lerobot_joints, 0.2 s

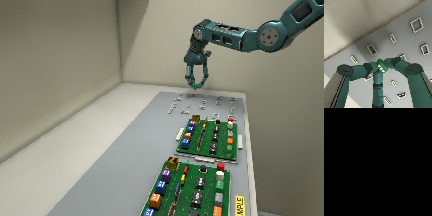R joints 4 38 60 -22 -64 -145, 638 -79 77, 0 0 -100, -82 58 0, 9, tips 0 -9 150, 18 10 153, -8 5 150. Torso joints 751. Base. Camera 77 787 388, 60 -70 -38, -76 -65 0
{"j1.pos": 4.3, "j2.pos": 37.6, "j3.pos": 60.4, "j4.pos": -21.6, "j5.pos": -63.6, "j6.pos": -145.5, "grip.pos": 6, "thumb_x.pos": 0.0, "thumb_y.pos": -9.3, "thumb_z.pos": 150.0, "index_x.pos": 17.6, "index_y.pos": 10.2, "index_z.pos": 153.1, "middle_x.pos": -7.9, "middle_y.pos": 4.6, "middle_z.pos": 149.5, "t1.pos": 750.9, "forward.pos": 0.0, "left.pos": 0.0, "turn_left.pos": 0.0}

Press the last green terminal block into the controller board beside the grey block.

{"j1.pos": 0.4, "j2.pos": 28.9, "j3.pos": 78.4, "j4.pos": -22.3, "j5.pos": -74.0, "j6.pos": -145.6, "grip.pos": 0, "thumb_x.pos": 0.0, "thumb_y.pos": 0.7, "thumb_z.pos": 144.2, "index_x.pos": -5.6, "index_y.pos": -3.4, "index_z.pos": 139.3, "middle_x.pos": 5.2, "middle_y.pos": -3.0, "middle_z.pos": 140.8, "t1.pos": 750.9, "forward.pos": -0.2, "left.pos": 0.0, "turn_left.pos": 0.0}
